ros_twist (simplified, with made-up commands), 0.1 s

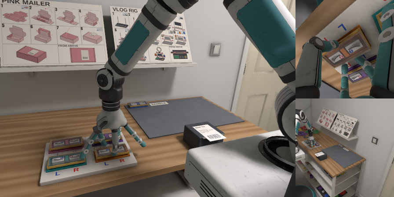R 451 326 47, 0 0 -100, 100 -1 0, 55, tips 0 -35 147, 102 -33 138, 21 29 147, -21 29 147, -107 -35 135. Base. Camera -149 446 453, 87 -36 -34, -37 -93 4

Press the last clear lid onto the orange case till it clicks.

twist: {linear: {x: -0.003, y: -0.009, z: -0.020}, angular: {x: 0.00, y: 0.00, z: 0.00}}
gripper: {position: 0.040}
thumb: {thumb_x: 0.000, thumb_y: 0.000, thumb_z: 0.000}
index: {index_x: 0.000, index_y: 0.000, index_z: 0.000}
middle: {middle_x: 0.000, middle_y: 0.000, middle_z: 0.000}
ring: {ring_x: 0.000, ring_y: 0.000, ring_z: 0.000}
little: {little_x: 0.000, little_y: 0.000, little_z: 0.000}
cmd_vel: {linear: {x: 0.000, y: 0.000}, angular: {z: 0.00}}
